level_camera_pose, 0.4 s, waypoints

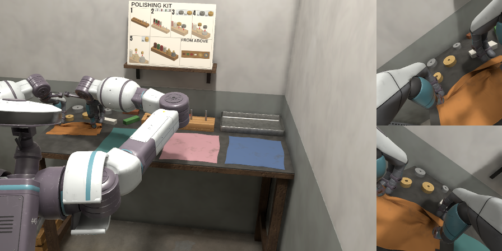R -438 745 1596, 0 100 0, 13 0 99, 32, tips 22 32 153, 30 84 154, 6 84 154. L -624 751 1619, -1 100 0, -11 0 -99, 0, tips 21 -49 153, 30 -65 155, 5 -65 153. Base. Camera 1582, 1 43 91, 100 -3 0
R391686649500600500513500599032t500500500i500500500m500500500 L344688655499600500489500401000t500500500i500500500m500500500 B500500500

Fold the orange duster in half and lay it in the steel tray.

R390680648499600500513500599031 Lt502478491i499515493m500503498
